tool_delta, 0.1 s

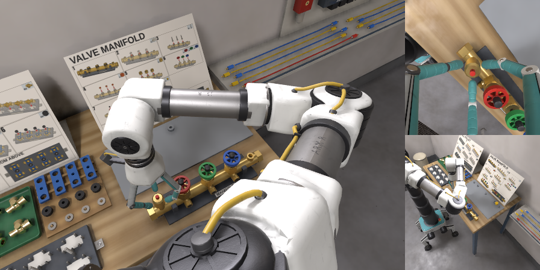R -138 667 289, 0 100 0, 65 0 76, 37, tips 0 -25 199, 21 13 199, -21 12 200. Base. Camera 769, -3 81 59, 100 3 0

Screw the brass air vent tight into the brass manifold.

R499500500500500427499t500501500i499500500m501499500 B500500500
